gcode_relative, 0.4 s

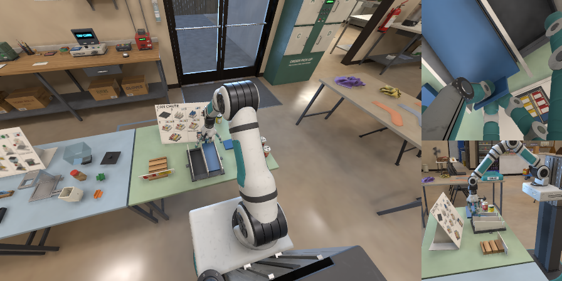R 628 26 110, 1 7 -100, 100 2 1, 1, tips 0 -8 146, 90 -29 145, 6 7 146, -6 7 146, -89 -29 145. Base. Camera 17 167 879, 61 -16 -77, -26 -97 0

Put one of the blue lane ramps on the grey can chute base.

G91 G1 X-2.7 Y3.2 Z-12.4 A-3.2 B-0.1 C-0.8 S17.3
